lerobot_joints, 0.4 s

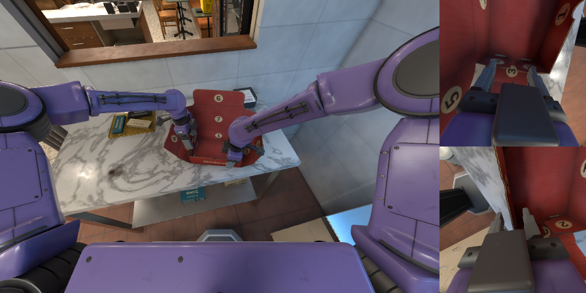R joints 137 5 33 113 -31 -36 -19, 431 -42 64, 5 14 -99, 99 -10 4, 43. L joints 119 28 46 94 -37 -67 -33, 528 127 85, -2 -14 -99, -99 11 0, 69. Torso joints 806. Base. Head 0 55. Camera 122 0 611, 57 0 -82, 0 -100 0
{"right_j1.pos": 136.8, "right_j2.pos": 5.0, "right_j3.pos": 33.5, "right_j4.pos": 112.9, "right_j5.pos": -30.6, "right_j6.pos": -35.8, "right_j7.pos": -18.8, "right_grip.pos": 45, "left_j1.pos": 119.4, "left_j2.pos": 28.4, "left_j3.pos": 46.0, "left_j4.pos": 93.7, "left_j5.pos": -37.3, "left_j6.pos": -67.0, "left_j7.pos": -33.3, "left_grip.pos": 73, "t1.pos": 806.2, "forward.pos": 0.0, "left.pos": 0.0, "turn_left.pos": 0.0, "pan.pos": 0.0, "tilt.pos": 55.1}

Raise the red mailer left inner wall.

{"right_j1.pos": 136.9, "right_j2.pos": 4.6, "right_j3.pos": 33.4, "right_j4.pos": 112.8, "right_j5.pos": -30.5, "right_j6.pos": -35.6, "right_j7.pos": -18.4, "right_grip.pos": 72, "left_j1.pos": 118.9, "left_j2.pos": 28.3, "left_j3.pos": 45.7, "left_j4.pos": 93.8, "left_j5.pos": -37.6, "left_j6.pos": -66.5, "left_j7.pos": -33.4, "left_grip.pos": 74, "t1.pos": 805.7, "forward.pos": 0.0, "left.pos": 0.0, "turn_left.pos": 0.0, "pan.pos": -0.1, "tilt.pos": 55.1}
